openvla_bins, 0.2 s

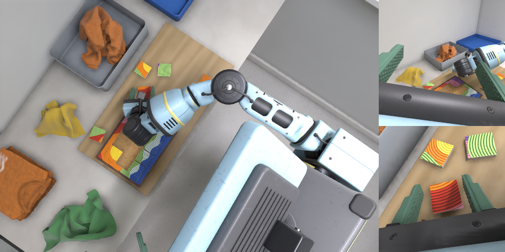R -170 -130 947, -5 -71 70, 100 -7 0, 60. L -171 273 576, -29 -95 13, 93 -25 28, 110. Base. Camera 993, 1 -6 -100

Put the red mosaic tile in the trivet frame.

128 132 138 128 128 128 139 128 128 128 128 128 128 255 128 128 128
